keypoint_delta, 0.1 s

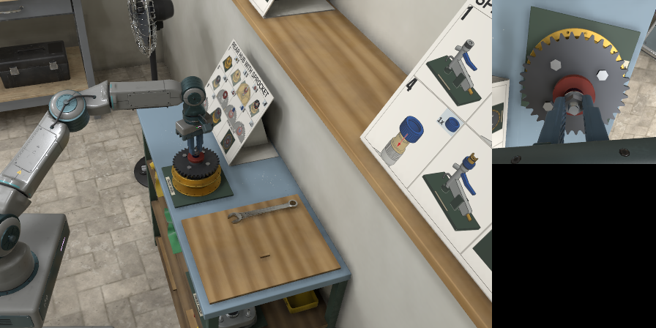R -118 1089 1304, 1 100 1, -80 2 -60, 18. Base. Camera 2067, 3 66 75, 100 -4 0

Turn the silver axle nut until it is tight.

R500499499489501482511500522 B500500500
